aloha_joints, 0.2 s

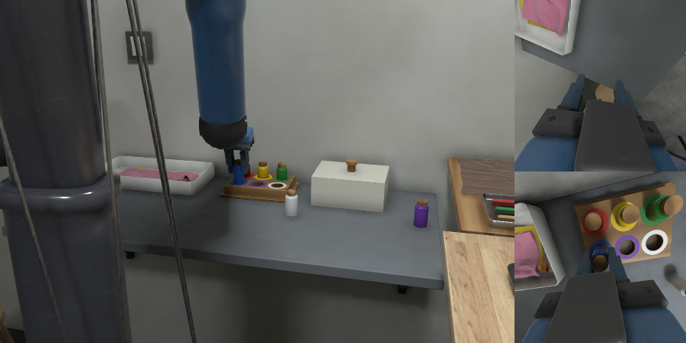R joints -7 12 84 -4 -82 16, 569 -175 876, 26 -4 -97, -17 -99 0, 31. L joints 11 -2 116 4 -103 -100, 452 272 953, 20 -3 -98, -98 -1 -20, 56. Torso joints 775. Base. Camera -855 -387 1360, 94 11 -33, 11 -99 -1
[0.193, -0.028, 2.018, 0.074, -1.794, -1.738, 0.60, -0.114, 0.217, 1.465, -0.070, -1.428, 0.287, 0.33, 0.775, 0.000, 0.000, 0.000]

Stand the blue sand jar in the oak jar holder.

[0.193, -0.028, 2.017, 0.074, -1.794, -1.738, 0.60, -0.114, 0.218, 1.446, -0.071, -1.410, 0.289, 0.22, 0.776, 0.000, 0.000, 0.000]
